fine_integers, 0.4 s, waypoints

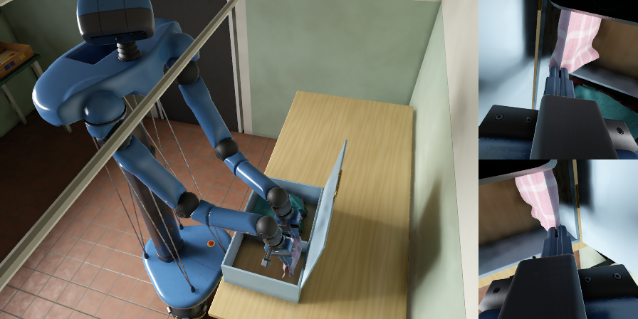R 698 -139 194, 32 11 -94, 93 15 34, 3. L 677 -15 191, 33 5 -94, -93 -15 -33, 2. Base. Camera 955 -832 1469, -38 61 -70, 88 47 -7
69832,-13896,19352,18909,22402,4441,288,67750,-1544,19148,-21815,18574,-3176,199,0,0,0

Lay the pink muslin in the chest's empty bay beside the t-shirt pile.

70266,-13861,18209,18994,22524,4067,0,68228,-1425,17932,-21952,18695,-3031,466,-6,11,3
